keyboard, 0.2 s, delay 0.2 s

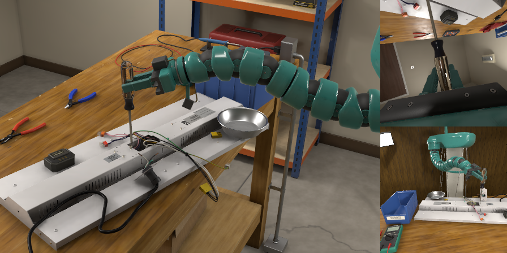R -134 573 1221, -94 32 6, -7 0 -100, 25. Camera 808, 2 49 87, 100 -3 0

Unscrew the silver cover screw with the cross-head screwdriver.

> d5 s1 e12 j1 x25
